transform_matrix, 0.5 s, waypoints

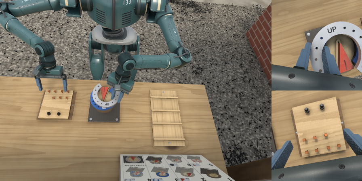R 430 -294 121, 43 -1 -90, 0 -100 0, 110. L 504 25 176, 31 -18 -93, -48 -88 1, 25. Base. Camera 896 26 913, -51 11 -85, 3 99 11
right matrix: 0.905 -0.003 0.426 0.430 -0.001 -1.000 -0.005 -0.294 0.426 0.004 -0.905 0.121; gripper: 0.110
left matrix: 0.819 -0.483 0.310 0.504 -0.448 -0.876 -0.178 0.025 0.357 0.007 -0.934 0.176; gripper: 0.025
base: 0.000 0.000 0.000

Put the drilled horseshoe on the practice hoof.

right matrix: 0.904 -0.003 0.427 0.430 -0.001 -1.000 -0.004 -0.294 0.427 0.004 -0.904 0.121
left matrix: 0.818 -0.484 0.311 0.505 -0.446 -0.875 -0.190 0.011 0.364 0.017 -0.931 0.166; gripper: 0.000
